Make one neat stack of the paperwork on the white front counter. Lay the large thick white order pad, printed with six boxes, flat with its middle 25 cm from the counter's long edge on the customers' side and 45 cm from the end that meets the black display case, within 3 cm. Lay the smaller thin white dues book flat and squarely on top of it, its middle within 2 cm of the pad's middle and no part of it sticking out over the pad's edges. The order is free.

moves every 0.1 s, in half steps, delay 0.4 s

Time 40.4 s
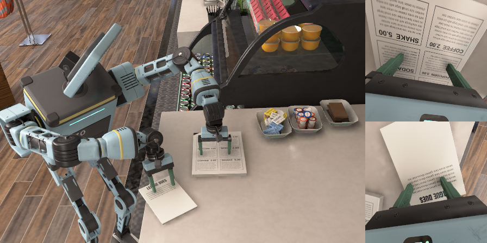C534 R458756518511596474408500462070e382692503 L513756563501600501400500505110e488673630

R503526552521530503500 L475526449e502530466
R506526544518528502500 L476526453e502532467
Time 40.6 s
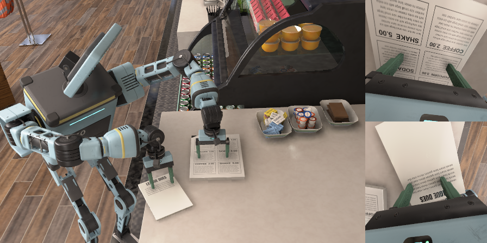C534 R457756524505598481403500475070e383694505 L510756557501600501400501505110e488676626

R506526533516522502500 L479526458e503532473
R508526527512516500500 L484526468e502526482
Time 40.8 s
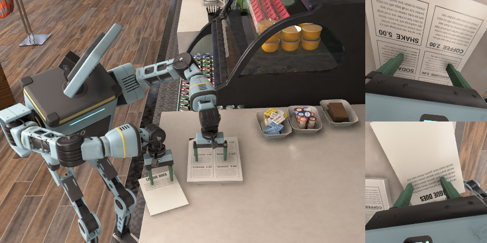C534 R456757527502599485401500483070e384694505 L508756553501600501400501505110e488677624

R507524519508510501500 L491526479e503524490
R503522508 L497522490
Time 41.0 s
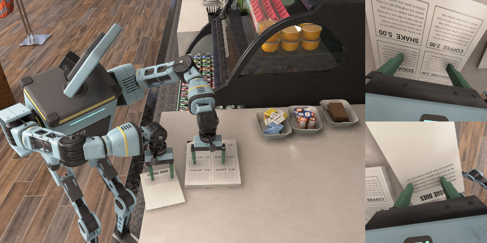C534 R456757532500600492400500494070e385695507 L506756548501600501400501505110e488680620

R502518498502504500500 L500518498
L502516500
